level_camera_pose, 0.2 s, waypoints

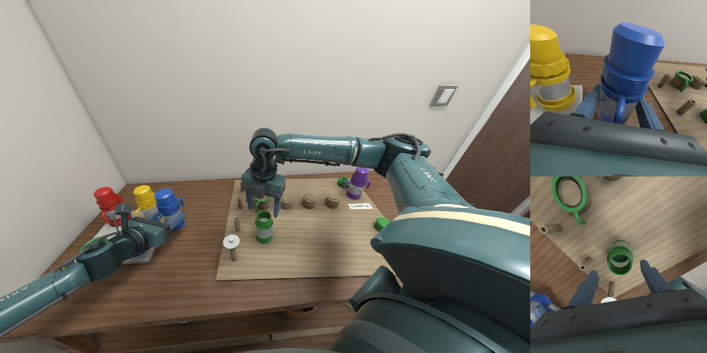R -6 375 386, -1 100 1, 93 2 -38, 72. L -299 420 403, 23 30 92, 97 1 -25, 57. Base. Head -35 34. Camera 1335, 0 56 83, 100 0 0
R499594347499600501593502462072 L425605351523530592597501475057 B500500500 E500500

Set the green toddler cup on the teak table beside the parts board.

R499595346499600500593501462072 L414603344524529592597501474047
